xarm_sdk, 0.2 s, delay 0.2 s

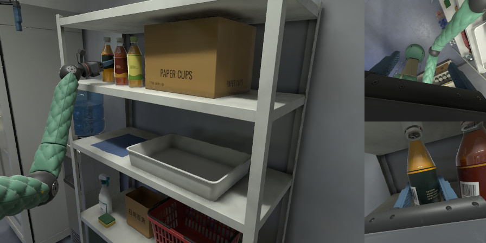R 1056 -415 471, 67 -69 27, -72 -69 0, 54. L 731 -122 583, 0 0 -100, 0 -100 0, 110. Camera -179 -658 486, 96 -11 -26, -10 -99 2
right.set_servo_cartesian([1056.4, -415.0, 471.2, -0.8, -74.3, 134.8])
right.set_gripper_position(419)
left.set_servo_cartesian([730.5, -121.9, 583.1, -179.9, 0.1, 0.0])
left.set_gripper_position(850)

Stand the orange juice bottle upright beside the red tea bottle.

right.set_servo_cartesian([1061.2, -419.6, 460.8, 0.4, -73.4, 134.6])
right.set_gripper_position(335)
left.set_servo_cartesian([729.3, -120.0, 583.7, -179.9, 0.1, 0.0])
